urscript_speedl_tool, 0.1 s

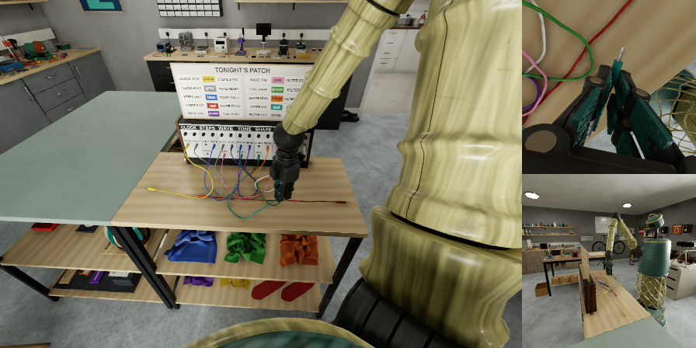R 75 538 526, -1 100 0, 42 1 -91, 8. Base. Head -37 40. Camera 623, 0 65 76, 100 0 0

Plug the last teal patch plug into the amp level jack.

speedl(in_tool([0.157, -0.119, -0.109, 0.00, -0.01, -1.29]), a=5)
rq_move(255)
set_base([0.000, 0.000, 0.00])
set_head([0.00, 0.00])
